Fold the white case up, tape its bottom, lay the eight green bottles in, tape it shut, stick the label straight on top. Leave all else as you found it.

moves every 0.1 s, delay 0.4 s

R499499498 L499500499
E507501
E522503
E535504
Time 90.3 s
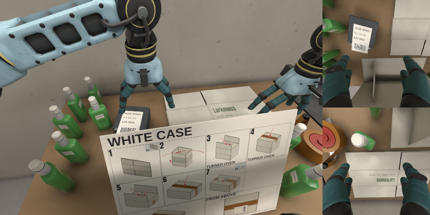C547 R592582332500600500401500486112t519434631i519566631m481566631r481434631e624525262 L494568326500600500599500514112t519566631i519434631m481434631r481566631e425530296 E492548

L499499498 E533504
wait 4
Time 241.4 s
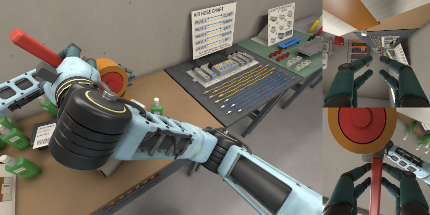C548 R454542323443519580437553443016t519486631i519517630m481515630r481484631e539583295 L471588376583542537459500591014t518515631i519484631m481485631r481515631e394560285 E500549

B522466463
B516476474
B509487486
L497499497
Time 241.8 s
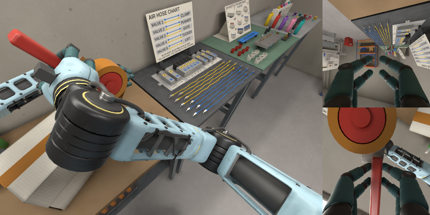C548 R453542322443519580437553443016t519486631i519517630m481515630r481484630e537582294 L470588375583542537459500591014t518515631i519484631m481485631r481515631e392560283 E500549

hold
hold
hold
Ri501467482m501470484r501533480
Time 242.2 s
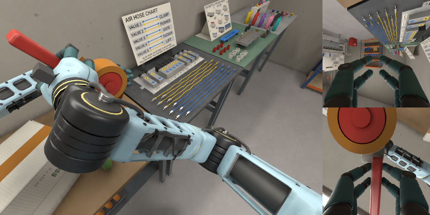C548 R453542322443519580437553443016t519486631i519517630m481515630r481484630e536582295 L470588375583542537459500591014t518515631i519484631m481485631r481515631e392560284 E500549

hold
hold
hold
hold
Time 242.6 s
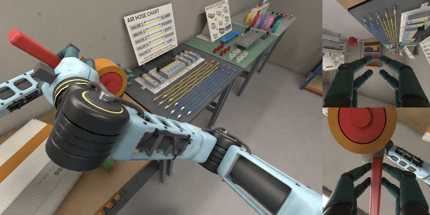C548 R453542323443519580437553443016t519486631i519517630m481515630r481484630e539583296 L471588376583542537459500591014t518515631i519484631m481485631r481515631e394560285 E500549

hold
hold
hold
R506508503490502507500e506500503 L502475498
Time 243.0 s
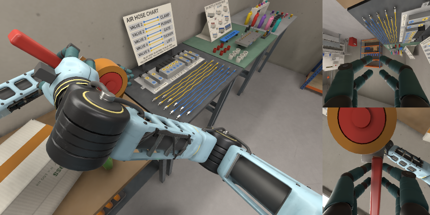C548 R453542323443519580437553443016t519486631i519517630m481516630r481484630e538583296 L471588376583542537459500591014t518515631i519484631m481485631r481515631e394560285 E500549

R509518507479505515500e511501504 L501450498
R513524511471508520500e510508499 L500431498
R515524513469510521500e508511496 L501427499
R515521514469511521500e504512494 L502427498
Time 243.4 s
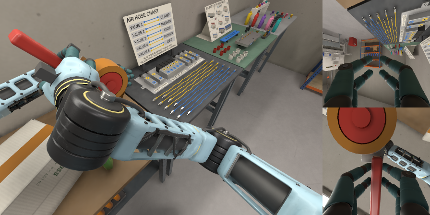C548 R453542323443520580436550442016t519486631i519517630m481516630r481484630e539583296 L471587376583542537459500591014t518515631i519484631m481485631r481515631e394560285 E500549

R515520515469513521500e505508497 L502426498
R515518515470514520500e505506498 L501427498
R516517515470515519500e507502501 L501430498
R517516515470516519500t499520490i501467482m501470483r501533480e508500503 L501451498
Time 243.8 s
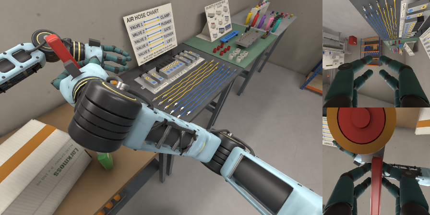C548 R458552328445534576422510438016t519486631i519517630m481516631r481484630e542586295 L471563376583542537459500591014t518515631i519484631m481485631r481515631e393550286 E500549

R517516516470518519500i501468482m501470483r501533480e507498504 L502474498
R517516517470519518500i501468483m501470483r501533480e507497505
R516516517471520517500i501469483m501470483r501533480e507496505
R517516516471521516500i501469483m501470483r501533480e506497504
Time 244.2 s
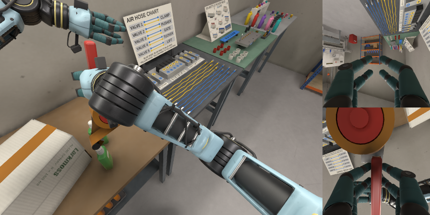C548 R462558333447546571415475453016t519485631i519517630m481516631r481484630e543588294 L470542376583542537459500591014t518515631i519484631m481485631r481515631e396543287 E500549

R517517516472523516500i501469483m501470483r501532480e505498503
R517518516472524515500i501469483m501469483r501532480e505498503
R516520516472525515500i501469483m501469483r501532480e507496505
R516522516472526514500i501470483m501469483r501532481e503499502
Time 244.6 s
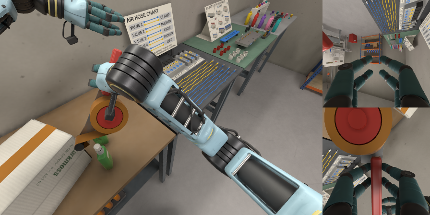C548 R468565340452561563418443492016t519484631i519516630m481516631r481485630e546587296 L470538375583542537459500591014t518515631i519484631m481485631r481515631e397541288 E500549

R516525515473526513500i501470483m501469483r501532481e503500501
R515527515473527512500i501470483m501469483r501532481e501501499
R514530514474528511500t500522490i501470483m501469483r501532481e500501499
R514533513475530510500i501470483m501469483r501532481e502501500
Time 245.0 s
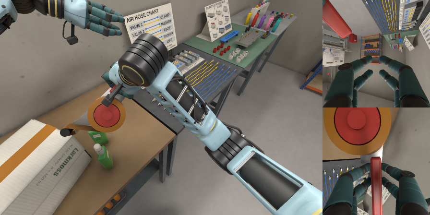C548 R473573346457573554433434535016t518484631i519516630m481516631r481485630e548586297 L470538375583542537459500591014t518515631i519484631m481485631r481515631e397541288 E500549

R514537512476531509500i501470483m501469483r501532481e500503498
R513541512476531507500i501470483m501469483r501532481e497505496
R512545511477532507500i501470483m501469483r501532481e497505496
R510550510478532506500i501470483m501469483r501532481e498505496
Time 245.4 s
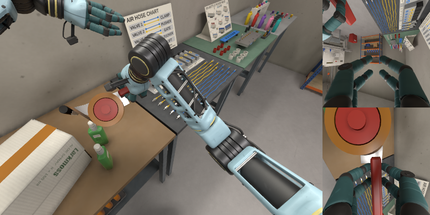C548 R478584351463583542460445573016t518484631i519516630m481516631r481485630e549587297 L470538375583542537459500591014t518515631i519484631m481485631r481515631e396541288 E500549

R510554509479533505500i501470483m501469483r501532481e497505495
R509559508479534504500
R508564506480534503500
R506571505481535502500
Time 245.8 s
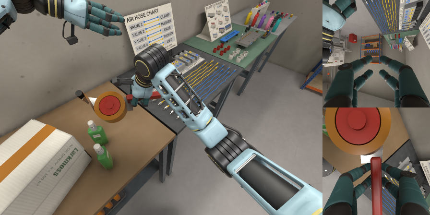C548 R482600356471591531496467594016t518484631i519516630m481516631r481485630e548588295 L470538375583542537459500591014t518515631i519484631m481485631r481515631e397541288 E500549

R504572503483533501500
R503552501489523500500
R502526499
R501504498500503501500
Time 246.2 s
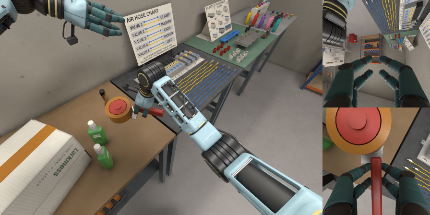C548 R484622359479596517536491593016t518484631i519516631m481516631r481485630e544590293 L470538375583542537459500591014t518515631i519484631m481485631r481515631e396541288 E500549

hold
hold
hold
hold
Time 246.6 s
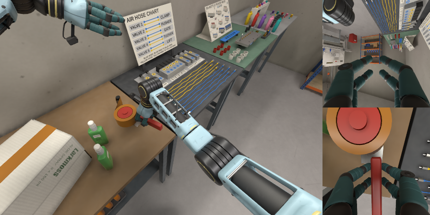C548 R485637359483598511554500584016t518484631i519516631m481516630r481485630e541590291 L470538375583542537459500591014t518515631i519484631m481485631r481515631e397541288 E500549

R501497500 L501500499
R501497501
hold
L502499498
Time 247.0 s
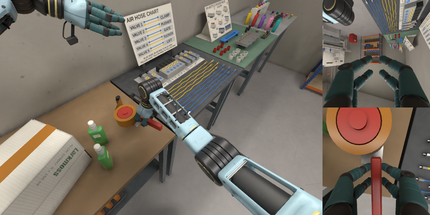C548 R485636359483598511554500584016t518484631i519516631m481516630r481485630e541590292 L470538375583542537459500591014t518515631i519484631m481485631r481515631e396541288 E500549

hold
hold
R501513498
R501527498
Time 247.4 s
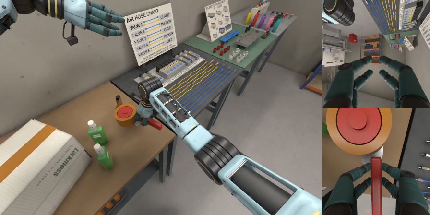C548 R485636359483598511554500584016t518484631i519516631m481516630r481485630e541589292 L470539375583542537459500591014t518515631i519484631m481485631r481515631e397541288 E500549

R501535498
R501531499
R501522499
R501515498
R501508498
R501504498
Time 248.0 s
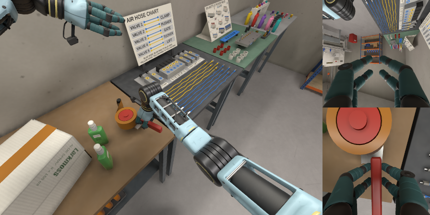C548 R485645359483598511554500584016t518484631i519516631m481516630r481485630e540590291 L470539375583542537459500591014t518515631i519484631m481485631r481515631e397541288 E500549

hold
R502500499
hold
hold
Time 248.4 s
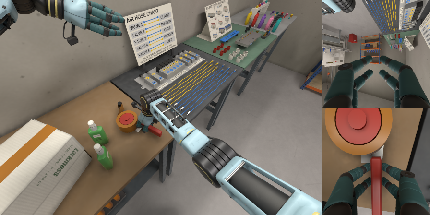C548 R484651359482598512554500584016t519484631i519516631m481516630r481485630e539590291 L470539375583542537459500591014t518515631i519484631m481485631r481515631e396541288 E500549

hold
R501500498t500517493i501476489m501476489r501525488 Lt500506500i500495500m500494500r500506500
Rt500506498i500491497m500491497r500509497 Lt500507500i500494500m500493500r500507500
Rt500499500i500501500m500501500r500499500 Lt500506500
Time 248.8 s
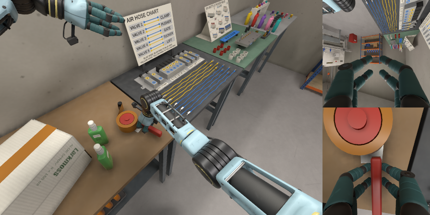C548 R484651360482598512554500584016t519484631i519516631m481516631r481485630e539590291 L470539376583542537459500591014t518515631i519484631m481485631r481515631e397541288 E500549

Rt500497500i500503500m500503500r500497500 Li500497500
Rt500495500i500504500m500504500r500495500
Rt500488500i500511500m500511500r500488500
Rt500490500r500491501
Rt500494500i500506500m500506500
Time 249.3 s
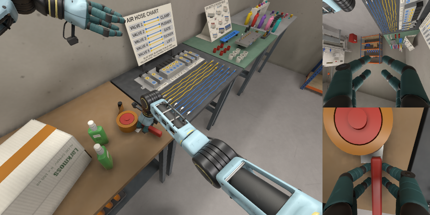C548 R484651360482598512554500584019t519483631i519518631m481518631r481483630e539590291 L470539376583542537459500591026t518521631i519479631m481479631r481521631e396541288 E500549

Rt500499500
Rr500499500
hold
hold
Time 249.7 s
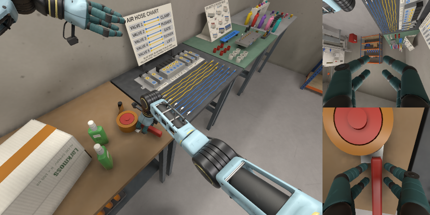C548 R484651360482598512554500584040t519472631i519528631m481528631r481474631e539590291 L470539376583542537459500591028t518522631i519478631m481478631r481522631e397541288 E500549

hold
R501497498
R502494498
R502486498
R502476499
R501463499
R504455499500497501500
R520458499501484503500
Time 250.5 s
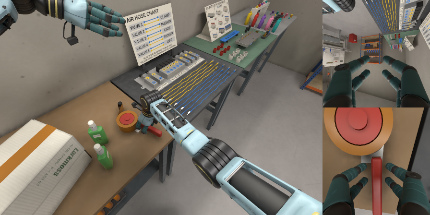C548 R484650359482598512554500584040t519472631i519528631m481528631r481472631e540591291 L470539376583542537459500591028t518522631i519478631m481478631r481522631e397541288 E500549

R539465500503469506500e539509507
R557470501506457508500
R565470502508453510500
R568468502509453511500
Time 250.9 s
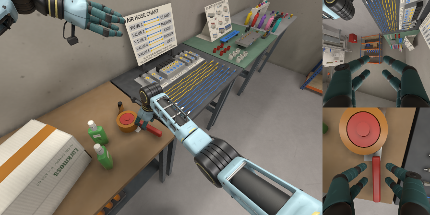C548 R485638360481597512552500585040t519472631i519528631m481528631r481472631e542591291 L470539376583542537459500591028t518522631i519478631m481478631r481522631e397541288 E500549

R568467501510454511500
R567466501512456511500
R566467501513458512500
R564468501514460513500
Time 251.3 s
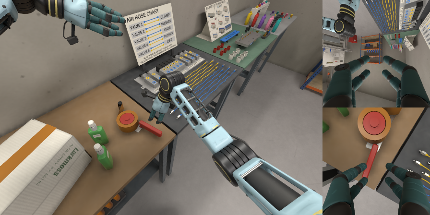C548 R503627360467594507508495600040t519472631i519528631m481528631r481472631e561595292 L470538376583542537459500591028t518522631i519478631m481478631r481522631e396541288 E500549

R563471501515461513500e540481503
R559474501517462514500e540477503
R556477501518463514500e540474502
R551480501519465515500e533475502
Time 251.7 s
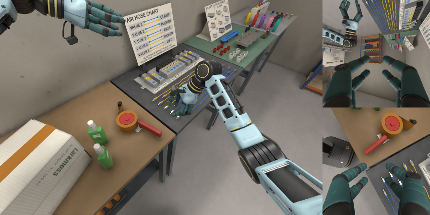C548 R525616361453588500459479589040t519472631i519528631m481528631r481472631e577593293 L470538376583542537459500591028t518522631i519478631m481478631r481522631e396541288 E500549

R547484501520466515500e527475503
R541490500521467516500e518479503
R535495500522468516500
R527502500523470517500
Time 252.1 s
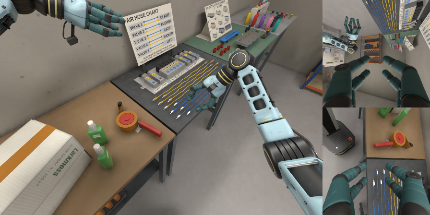C548 R544607361441580493431455557040t519472631i519528631m481528631r481472631e590585293 L470538376583542537459500591028t518522631i519478631m481478631r481522631e396541288 E500549

R520506500523473516500
R511507499517481511500
R505504498509490505500
hold
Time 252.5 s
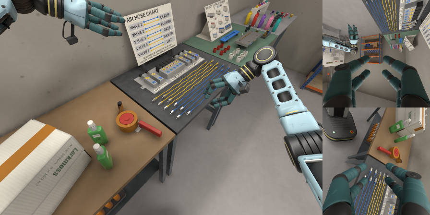C548 R558603362430570486428432514040t519472631i519528631m481528631r481472631e595579294 L470538376583542537459500591028t518522631i519478631m481478631r481522631e396541288 E500549

hold
hold
hold
hold
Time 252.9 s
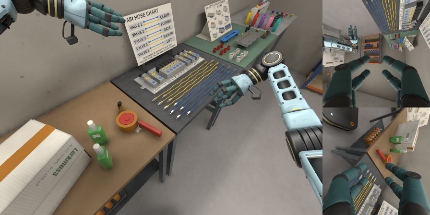C548 R562605362425564483438423486040t519472631i519528631m481528631r481472631e594578295 L470538376583542537459500591028t518522631i519478631m481478631r481522631e396541288 E500549

hold
R499500498
L499499498
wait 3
R500499498
B500500505
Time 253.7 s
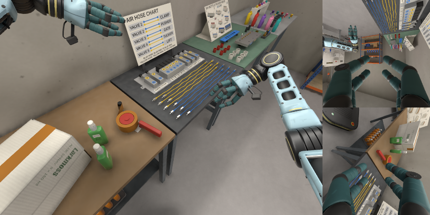C548 R562606362425564483437423486040t519472631i519528631m481528631r481472631e594578295 L470538375583542537459500591028t518522631i519478631m481478631r481522631e396541288 E500549

B500501514
B500502525
B501504535
B501504544
B501505553
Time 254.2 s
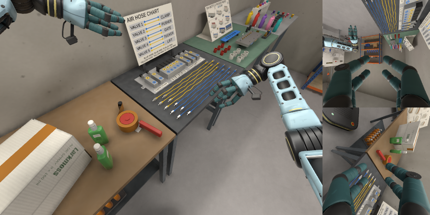C548 R562606362425564483437423486040t519472631i519528631m481528631r481472631e594578295 L470538375583542537459500591028t518522631i519478631m481478631r481522631e395541288 E500549

L499500499 B501506562
B501507569
B501507575
B501507579
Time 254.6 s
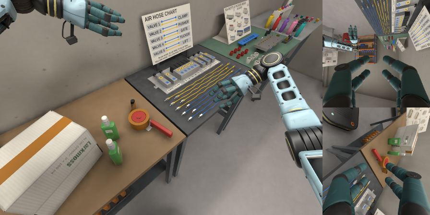C548 R562606362425564483437423486040t519472631i519528631m481528631r481472631e594578295 L470538375583542537459500591028t518522631i519478631m481478631r481522631e396541288 E500549

B501507583
B501508585
B501508586
B501508586
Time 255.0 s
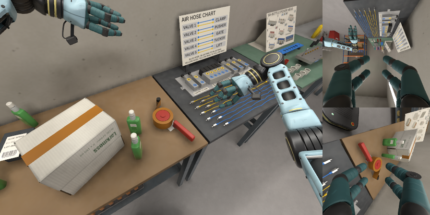C548 R562606362425564483437423486040t519472631i519528631m481528631r481472631e594578295 L470538375583542537459500591028t518522631i519478631m481478631r481522631e396541288 E500549

B501507584
B501507581
B501507576
B501507570
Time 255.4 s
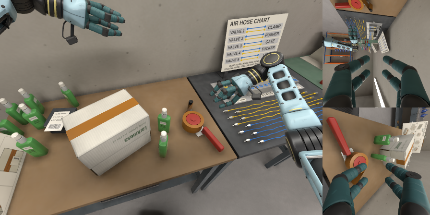C548 R562606362425564483437423486040t519472631i519528631m481528631r481472631e595578295 L470538375583542537459500591028t518522631i519478631m481478631r481522631e396541288 E500549

B501506563
B501505556
B500504547
B500504538
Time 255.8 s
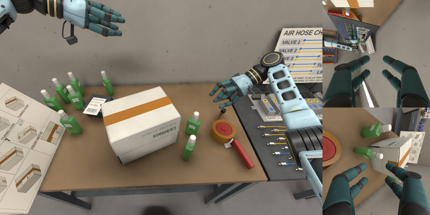C548 R562606362425564483437423486040t519472631i519528631m481528631r481472631e595578295 L470538375583542537459500591028t518522631i519478631m481478631r481522631e396541288 E500549

B500503528
B501501517
hold
hold
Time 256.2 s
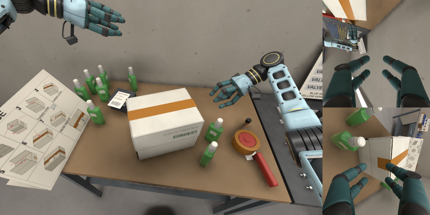C548 R562606362425564483437423486040t519472631i519528631m481528631r481472631e595578295 L470538375583542537459500591028t518522631i519478631m481478631r481522631e396541288 E500549

hold
hold
hold
hold
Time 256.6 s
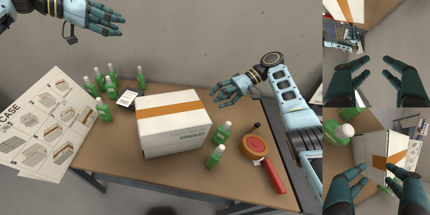C548 R562606362425564483437423486040t519472631i519528631m481528631r481472631e595578295 L470538376583542537459500591028t518522631i519478631m481478631r481522631e396541288 E500549

hold
hold
Rt500502500i500499500m500499500r500501500 L500503497502501501500
Rt500505500i500495500m500495500r500505500 L498520488511508508500
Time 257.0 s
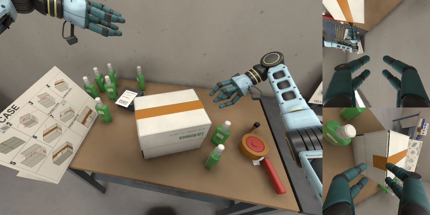C548 R562606362425564483437423486040t519472631i519528631m481528631r481472631e595578295 L470538376583542537459500591028t518522631i519478631m481478631r481522631e396541288 E500549

Rt500505500 L496539477522516515500
R498499498t500504500i500495500m500495500r500505500 L494555469530523520500
Rt500505498i500493498m500493498r500507498 L493562466533526521500
R498499498t500501500i500499500m500499500r500501500 L493565464533528520500
